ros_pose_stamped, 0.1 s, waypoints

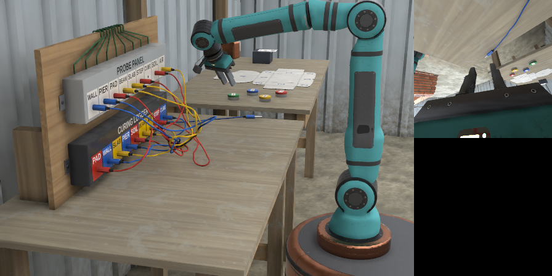R 501 -247 182, -40 -40 -83, 70 -71 0, 32. Camera 594 1914 637, -1 -95 -30, -100 1 -1
pose: {position: {x: 0.5006, y: -0.2467, z: 0.1821}, orientation: {x: 0.884, y: 0.363, z: -0.273, w: 0.113}}
gripper: {position: 0.0317}

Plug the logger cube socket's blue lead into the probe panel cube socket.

pose: {position: {x: 0.4757, y: -0.3141, z: 0.1373}, orientation: {x: 0.922, y: 0.205, z: -0.323, w: 0.068}}
